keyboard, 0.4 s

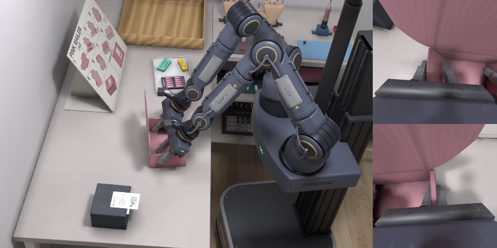R -41 1373 1355, -59 80 -7, -12 0 99, 9. L -18 1349 1191, -61 79 -7, -15 -3 99, 39. Base. Camera 1393, 4 71 71, 100 -5 0

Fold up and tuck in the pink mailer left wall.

R> s1 x1 L> a1 f9 s6 k1 x23
